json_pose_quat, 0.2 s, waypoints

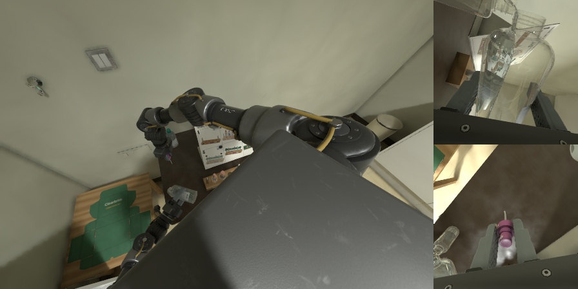R 599 -148 152, 0 0 -100, 56 -83 0, 21. L 389 -95 107, 27 -96 1, 7 3 100, 62. Base. Head -44 54. Camera 103 -51 864, 42 -41 -81, -70 -72 0
{"right": {"position": [0.599, -0.148, 0.152], "rotation": [0.000, 0.956, 0.294, -0.002], "gripper": 0.021}, "left": {"position": [0.389, -0.095, 0.107], "rotation": [0.708, 0.691, 0.124, 0.071], "gripper": 0.062}, "base": [0.000, 0.000, 0.000], "head": [-0.771, 0.950]}

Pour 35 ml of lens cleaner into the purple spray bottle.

{"right": {"gripper": 0.012}, "left": {"position": [0.389, -0.095, 0.108], "gripper": 0.056}, "head": [-0.768, 0.949]}
